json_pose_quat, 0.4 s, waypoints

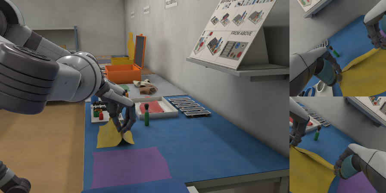R 584 -116 75, 0 1 -100, 100 4 0, 0, tips 21 47 154, 30 64 155, 6 62 154. L 570 82 75, 0 0 -100, -100 -4 0, 0, tips 23 -41 153, 30 -63 154, 6 -60 154. Base. Camera 512 -1118 455, 16 96 -25, 99 -17 -2
{"right": {"position": [0.584, -0.116, 0.075], "rotation": [0.002, -0.692, -0.722, -0.003], "gripper": 0.000, "thumb": [0.021, 0.047, 0.154], "index": [0.030, 0.064, 0.155], "middle": [0.006, 0.062, 0.154]}, "left": {"position": [0.570, 0.082, 0.075], "rotation": [0.000, 0.720, -0.694, -0.001], "gripper": 0.000, "thumb": [0.023, -0.041, 0.153], "index": [0.030, -0.063, 0.154], "middle": [0.006, -0.060, 0.154]}, "base": [0.000, 0.000, 0.000]}

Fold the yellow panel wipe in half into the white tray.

{"right": {"position": [0.584, -0.116, 0.101], "rotation": [0.003, -0.692, -0.722, 0.000], "thumb": [0.022, 0.056, 0.151], "index": [0.030, 0.057, 0.153], "middle": [0.006, 0.061, 0.153]}, "left": {"position": [0.573, 0.082, 0.100], "rotation": [0.000, 0.720, -0.694, -0.002], "thumb": [0.023, -0.048, 0.151], "index": [0.029, -0.060, 0.152], "middle": [0.006, -0.057, 0.153]}}
